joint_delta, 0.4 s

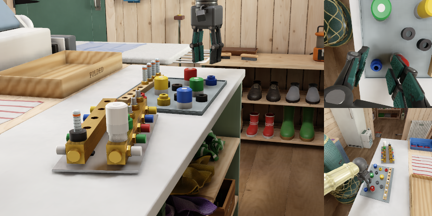R joints 145 51 44 128 -63 -73 -5, 555 -224 103, -1 1 -100, 90 -44 -1, 46. Torso joints 503. Camera 471 1144 350, 15 -95 -28, -99 -15 -2

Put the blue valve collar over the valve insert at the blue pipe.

R502554488513466469339500 T499
